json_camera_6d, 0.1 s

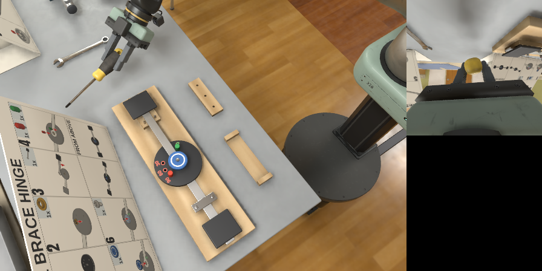R -234 -190 870, -54 78 31, 76 61 -21, 33. Camera 791, 1 -43 -90
{"arm": {"position": [-0.234, -0.190, 0.870], "rotation": [0.351, -0.125, 0.928, 0.764, 0.611, -0.207], "gripper": 0.033}}

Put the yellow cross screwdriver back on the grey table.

{"arm": {"position": [-0.265, -0.160, 0.894], "rotation": [0.372, -0.046, 0.927, 0.748, 0.607, -0.270], "gripper": 0.023}}
